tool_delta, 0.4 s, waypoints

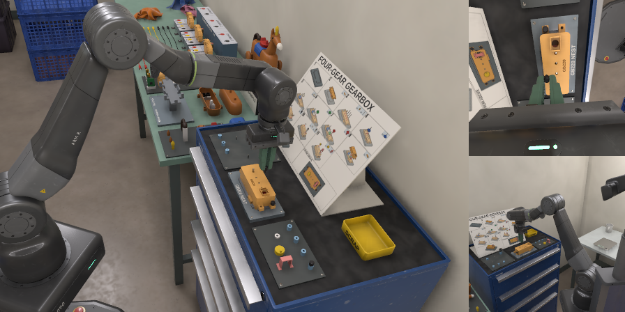R 123 671 817, 0 100 -1, -95 0 -31, 9. Base. Camera 771, 4 62 78, 100 -6 0

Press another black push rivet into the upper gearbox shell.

R432505512500499500491 B500500500
